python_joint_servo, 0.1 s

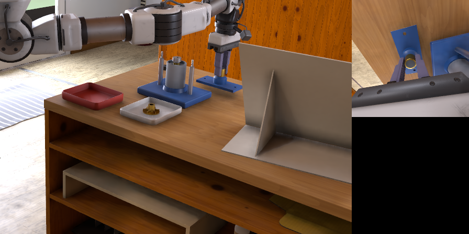R joints 15 94 -89 52 93 -93 -78, 902 135 71, -1 0 -100, -90 -44 1, 25. Torso joints 582. Base. Camera -37 -1320 608, 44 81 -38, 89 -45 7
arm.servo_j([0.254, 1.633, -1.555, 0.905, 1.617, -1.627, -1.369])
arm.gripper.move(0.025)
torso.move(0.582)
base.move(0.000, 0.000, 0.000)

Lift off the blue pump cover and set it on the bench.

arm.servo_j([0.244, 1.602, -1.561, 0.885, 1.593, -1.601, -1.380])
arm.gripper.move(0.013)
